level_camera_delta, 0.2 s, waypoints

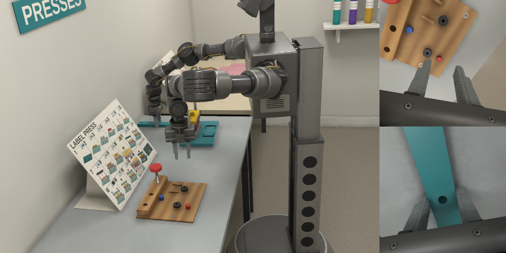R -274 964 2123, 0 100 0, -24 0 -97, 40. L -101 767 1373, 0 100 0, 100 0 1, 36. Base. Camera 1759, -4 43 90, 100 9 0

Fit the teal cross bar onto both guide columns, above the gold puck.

R500488500500501500460 L500500500 B500500500
